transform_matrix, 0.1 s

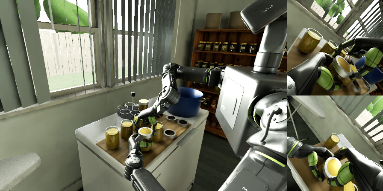R 415 -75 110, -1 1 -100, 99 -14 -1, 64, tips 13 6 124, 23 86 126, 6 85 125, -10 43 56, -22 42 51. L 414 -75 65, -46 -86 -20, -88 47 0, 60, tips 14 -9 124, 21 -83 125, 4 -85 126, -12 -86 122, -27 -81 109. Base. Camera 309 562 527, 18 -92 -34, -98 -20 4
right matrix: 0.137 0.991 -0.006 0.415 0.991 -0.137 0.005 -0.075 0.004 -0.006 -1.000 0.110; gripper: 0.064; thumb: 0.013 0.006 0.124; index: 0.023 0.086 0.126; middle: 0.006 0.085 0.125; ring: -0.010 0.043 0.056; little: -0.022 0.042 0.051
left matrix: -0.098 -0.881 -0.463 0.414 -0.179 0.473 -0.863 -0.075 0.979 -0.001 -0.204 0.065; gripper: 0.060; thumb: 0.014 -0.009 0.124; index: 0.021 -0.083 0.125; middle: 0.004 -0.085 0.126; ring: -0.012 -0.086 0.122; little: -0.027 -0.081 0.109
base: 0.000 0.000 0.000

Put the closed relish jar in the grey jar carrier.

right matrix: 0.127 0.992 -0.006 0.416 0.992 -0.127 0.006 -0.074 0.005 -0.007 -1.000 0.112; gripper: 0.049; thumb: 0.026 0.040 0.119; index: 0.021 0.070 0.125; middle: 0.006 0.069 0.122; ring: -0.010 0.044 0.056; little: -0.021 0.042 0.051
left matrix: -0.094 -0.888 -0.450 0.415 -0.180 0.460 -0.870 -0.074 0.979 -0.001 -0.203 0.065; gripper: 0.064; thumb: 0.014 -0.006 0.124; index: 0.021 -0.086 0.125; middle: 0.004 -0.088 0.126; ring: -0.012 -0.089 0.122; little: -0.027 -0.083 0.109
